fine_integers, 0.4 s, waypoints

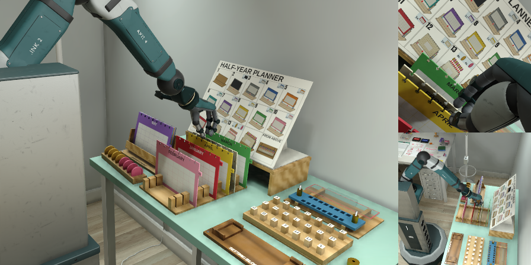R 60 -612 185, -1 -19 -98, -2 -98 19, 8, tips 15 35 124, 21 58 125, 4 58 126. Base. Camera -791 171 603, 70 -62 -34, -65 -76 5
5995,-61218,18480,29507,-356,-52,797,1525,3536,12423,2101,5821,12542,398,5844,12558,0,0,0

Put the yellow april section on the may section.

5814,-62358,15144,29509,-359,-5,807,1482,3507,12498,2075,5845,12552,399,5856,12565,-17,0,0
